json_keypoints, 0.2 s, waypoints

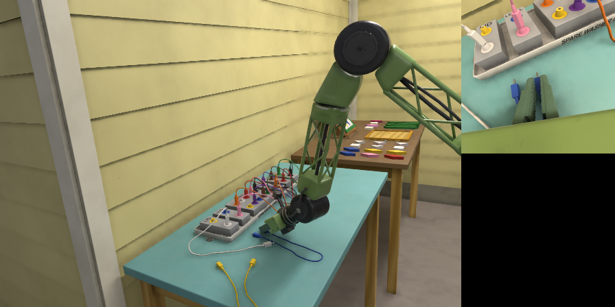R 895 33 828, 80 -17 -58, -21 -98 0, 11. Base. Camera 357 969 1400, 55 -80 -26, -83 -55 -8
{"arm": {"points": [798.9, 53.4, 897.1, 897.8, 48.0, 827.7, 891.5, 18.1, 827.7]}, "base": [0.0, 0.0, 0.000]}

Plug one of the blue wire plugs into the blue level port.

{"arm": {"points": [772.4, 55.0, 915.1, 869.6, 45.3, 844.7, 865.7, 25.7, 844.8]}, "base": [0.0, -0.1, 0.000]}
